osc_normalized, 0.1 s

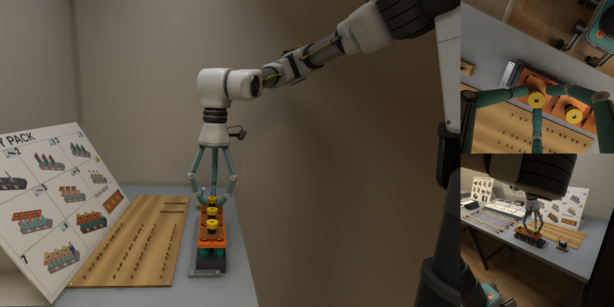R 397 -316 94, 0 0 -100, 7 100 0, 31, tips 0 -22 199, 19 11 200, -19 11 200. Base. Camera 404 304 351, -8 -98 -21, -100 7 5

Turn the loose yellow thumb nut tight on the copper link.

[0.000, 0.000, 0.000, 0.001, 0.001, 0.330, 0.64, 0.000, 0.000, 0.000, 0.000, 0.000, 0.000, 0.000, 0.000, 0.000, 0.000, 0.000, 0.000]
